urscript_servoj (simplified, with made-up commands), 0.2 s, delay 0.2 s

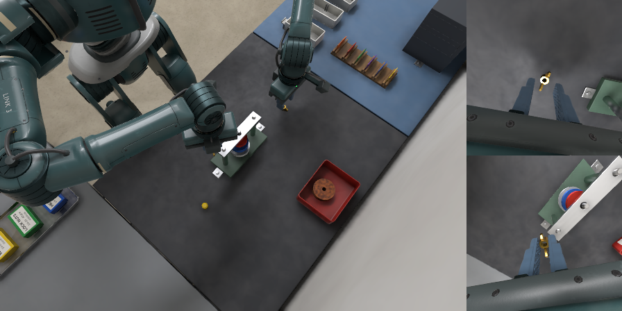R joints 95 30 -96 102 -86 86 -72, 441 -91 148, -1 0 -100, 61 80 -1, 15. L joints 87 39 -105 97 -94 74 57, 470 175 45, 1 0 -100, -2 -100 0, 32. Torso joints 429. Base. Camera 677 -271 864, -24 26 -94, 76 65 -2
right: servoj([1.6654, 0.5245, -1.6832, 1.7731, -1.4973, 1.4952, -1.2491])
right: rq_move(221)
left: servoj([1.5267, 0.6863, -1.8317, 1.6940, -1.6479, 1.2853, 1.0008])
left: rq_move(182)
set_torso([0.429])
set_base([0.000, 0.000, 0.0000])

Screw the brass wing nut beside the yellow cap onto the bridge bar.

right: servoj([1.6436, 0.4426, -1.6852, 1.6799, -1.5080, 1.4853, -1.2599])
right: rq_move(237)
left: servoj([1.5099, 0.6821, -1.8378, 1.6902, -1.6620, 1.2694, 0.7733])
